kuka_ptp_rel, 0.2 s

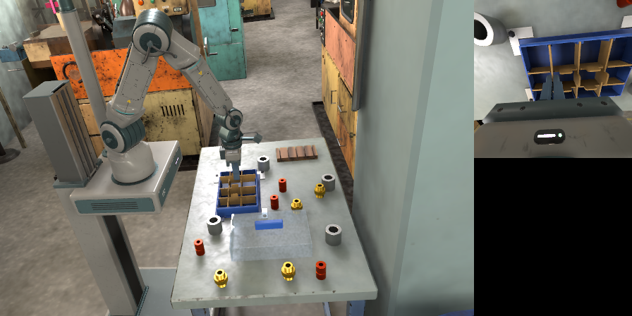R joints 26 29 33 134 -38 26 35, 412 21 48, 0 0 -100, 6 -100 0, 2. Torso joints 565. Base. Camera 598 -1079 796, -14 84 -52, 99 9 -11

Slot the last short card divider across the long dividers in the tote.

PTP_REL {A1 -0.89, A2 0.69, A3 -1.01, A4 -0.06, A5 -0.84, A6 -0.67, A7 0.76}
GRIP(0.0)
